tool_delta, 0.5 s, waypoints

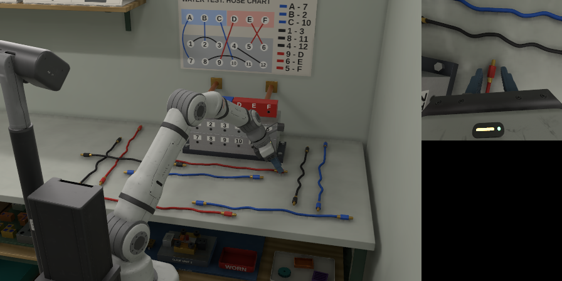R 246 861 1548, 53 85 2, 5 0 -100, 36. Base. Camera 1739, 0 44 90, 100 1 0

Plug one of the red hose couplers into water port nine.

R492500513 B500500500
